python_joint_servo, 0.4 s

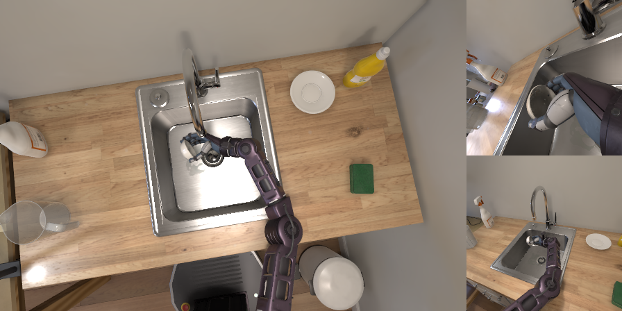R joints 67 27 -62 50 129 -57 22, 628 -34 938, -34 92 -19, 91 26 -32, 58, tips 12 4 105, 18 76 105, 3 74 105, -10 71 102, -23 71 91. Torso joints 600. Camera 477 -157 1890, 12 -2 -99, -16 -99 0
arm.servo_j([1.166, 0.471, -1.075, 0.871, 2.256, -0.995, 0.380])
arm.gripper.move(0.058)
arm.move_thumb(0.012, 0.004, 0.105)
arm.move_index(0.018, 0.076, 0.105)
arm.move_middle(0.003, 0.074, 0.105)
arm.move_ring(-0.010, 0.071, 0.102)
arm.move_little(-0.023, 0.071, 0.091)
torso.move(0.600)

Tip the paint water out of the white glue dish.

arm.servo_j([1.202, 0.568, -1.250, 1.091, 1.996, -0.838, 0.499])
arm.gripper.move(0.044)
arm.move_thumb(0.013, 0.015, 0.105)
arm.move_index(0.018, 0.071, 0.106)
arm.move_middle(0.004, 0.070, 0.105)
arm.move_ring(-0.010, 0.070, 0.102)
arm.move_little(-0.023, 0.072, 0.092)
